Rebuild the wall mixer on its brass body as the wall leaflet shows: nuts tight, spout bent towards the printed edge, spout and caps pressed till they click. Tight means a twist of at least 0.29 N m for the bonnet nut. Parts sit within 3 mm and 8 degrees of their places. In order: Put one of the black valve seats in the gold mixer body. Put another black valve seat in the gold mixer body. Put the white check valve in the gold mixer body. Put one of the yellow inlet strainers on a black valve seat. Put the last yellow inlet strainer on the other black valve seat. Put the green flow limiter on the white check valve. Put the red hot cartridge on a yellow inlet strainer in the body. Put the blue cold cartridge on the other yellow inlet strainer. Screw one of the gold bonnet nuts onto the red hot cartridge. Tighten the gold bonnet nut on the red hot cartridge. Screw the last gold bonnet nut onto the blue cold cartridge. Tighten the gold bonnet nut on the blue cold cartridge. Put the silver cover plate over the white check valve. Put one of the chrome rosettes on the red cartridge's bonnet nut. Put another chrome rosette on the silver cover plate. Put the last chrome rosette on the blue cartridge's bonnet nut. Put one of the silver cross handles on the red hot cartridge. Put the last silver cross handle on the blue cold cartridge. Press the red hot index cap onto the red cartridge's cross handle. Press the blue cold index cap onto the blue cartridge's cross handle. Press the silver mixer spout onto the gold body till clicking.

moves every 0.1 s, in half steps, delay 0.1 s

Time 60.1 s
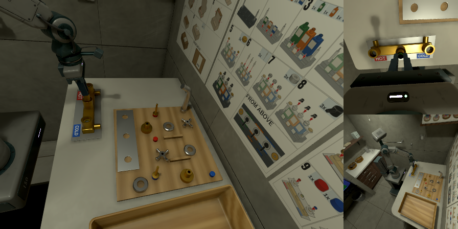C544 R439615377513599504529500404025e383507319

hold
hold
R506492500
R516478501
R540478502498500502503
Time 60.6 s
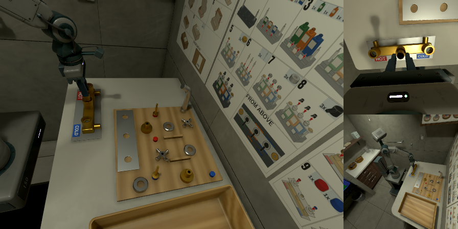C544 R441613377513599504529500404025e383507319

R572490505498500504500
R604504506498500506503
R622510507498500506500
R630510507498500506503e617528525
R634508507498502506500
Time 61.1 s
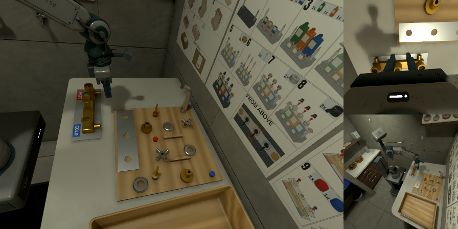C544 R467613379507600502529500404034e406511325

R634508507498502506503
R630508509498500506500
R622508509498500506500
R608508506498500504500
R584506503498500502503
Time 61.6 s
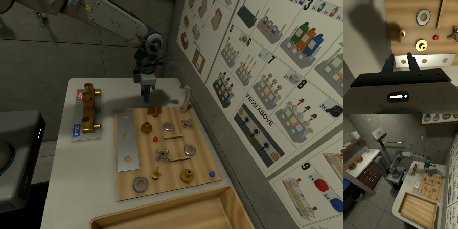C544 R500616381501600500528500404037e433525331

R560504504500500502500
R536502503
hold
hold
hold
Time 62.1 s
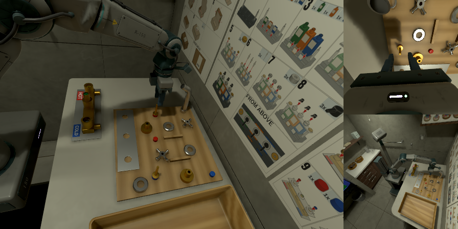C544 R508616382500600500528500404040e440530333

hold
R500514500
R498530502500500502500
R498546502
R498548502
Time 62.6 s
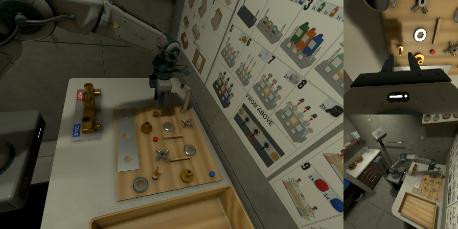C544 R508622382499600500528500404040e441531334

R498542500502500500500
R500532500
R500520500
R500512500
R500506500
